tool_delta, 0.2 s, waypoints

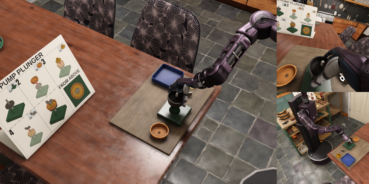R 160 1028 892, -37 88 -29, -62 0 79, 53, tips 13 -8 104, 13 79 105, 5 36 62, -8 34 55, -18 33 50. Base. Camera 1892, 1 75 67, 100 -1 0

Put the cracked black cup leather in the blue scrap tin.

R500500500500500500482t500516503i500488502m500500497r500500498l500500498 B500500500
